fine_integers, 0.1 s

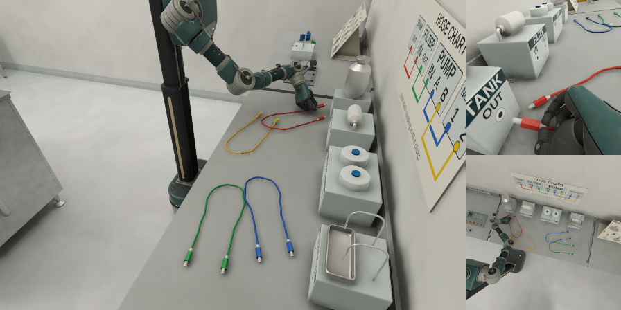R 625 27 18, 70 0 -72, -1 -100 -2, 0, tips 17 38 106, 19 55 107, 6 45 62, -11 43 56, -23 42 50. Base. Camera 622 -1171 687, -25 73 -64, 95 32 -2
62541,2699,1850,-29011,242,-11788,0,1652,3811,10639,1879,5511,10699,634,4523,6216,-1050,4300,5593,-2254,4211,5033,0,0,0

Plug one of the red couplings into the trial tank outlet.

63993,2490,1940,-28919,263,-11931,0,1877,4677,10157,2056,4894,10391,631,4526,6211,-1038,4302,5552,-2218,4206,5021,1,-3,0
